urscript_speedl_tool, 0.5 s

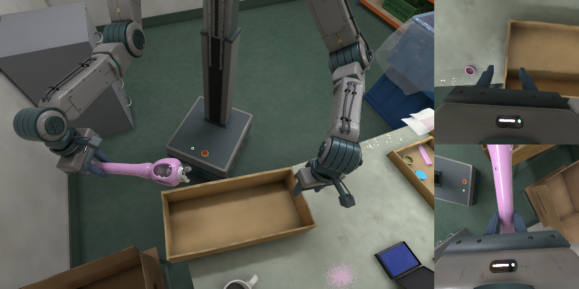R -313 584 280, 22 98 0, -9 2 -100, 29. L 280 643 239, 1 100 -2, -98 0 -20, 56. Camera 1525, 1 85 53, 100 -2 0

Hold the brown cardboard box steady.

speedl(in_tool([0.000, 0.000, 0.000, 0.00, 0.00, 0.00]), a=5) # right
rq_move(255) # right
speedl(in_tool([-0.002, 0.006, 0.105, 0.00, 0.00, 0.00]), a=5) # left
rq_move(124) # left
